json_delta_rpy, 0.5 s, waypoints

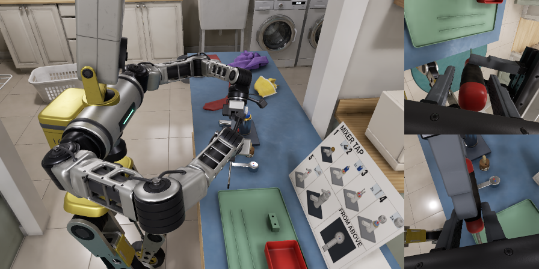R 418 73 246, 0 71 -71, 100 0 1, 29. L 418 95 266, 0 -67 -74, 0 -74 67, 50. Base. Camera 456 -671 882, -14 77 -62, 98 18 0

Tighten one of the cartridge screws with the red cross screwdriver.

{"right": {"position": {"x": -0.1, "y": -0.3, "z": 0.5}, "rotation": {"roll": -0.2, "pitch": 0.1, "yaw": -0.2}, "grip": 0.17}, "left": {"position": {"x": 1.5, "y": -0.3, "z": -2.9}, "rotation": {"roll": -0.2, "pitch": -0.3, "yaw": 0.0}, "grip": 0.09}, "base": {"forward": -0.7, "left": 0.0, "turn_left": 0.0}}
